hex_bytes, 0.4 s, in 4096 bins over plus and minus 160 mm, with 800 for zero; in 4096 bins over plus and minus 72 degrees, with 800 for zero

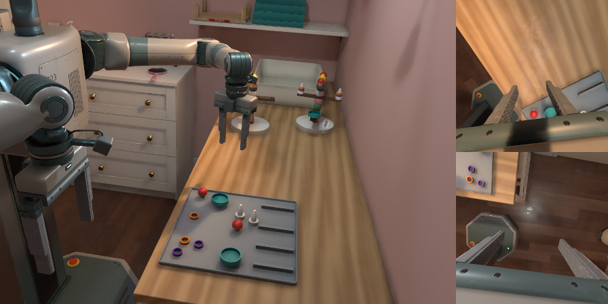R -263 471 532, 0 100 0, -16 0 -99, 128. L 44 559 1121, 0 100 1, 87 1 -50, 66. Base. Camera 698, 2 47 88, 100 -5 0

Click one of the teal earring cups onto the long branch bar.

8008088038008008000003A696E9B28008008007C0800800800
